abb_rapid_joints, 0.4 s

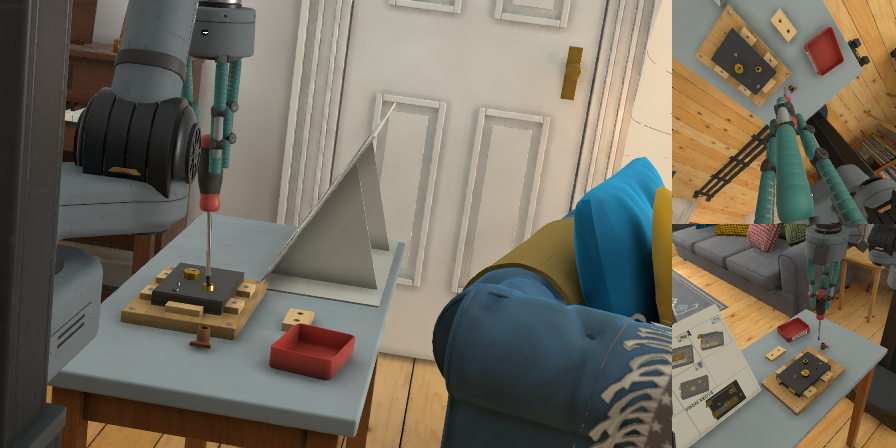R joints 44 -47 17 92 -28 84 -17, 523 -105 240, 0 -6 -100, -4 -100 6, 32. Torso joints 676. Camera -883 -416 529, 97 9 -24, 13 -98 12
MoveAbsJ [44.0,-47.4,17.2,91.8,-27.9,84.4,-17.4], vmax, fine, tool0;
g_MoveTo 32.1;
Set_torso [676.4];

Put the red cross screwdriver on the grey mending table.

MoveAbsJ [48.0,-53.4,12.9,98.9,-28.6,81.6,-61.6], vmax, fine, tool0;
g_MoveTo 29.2;
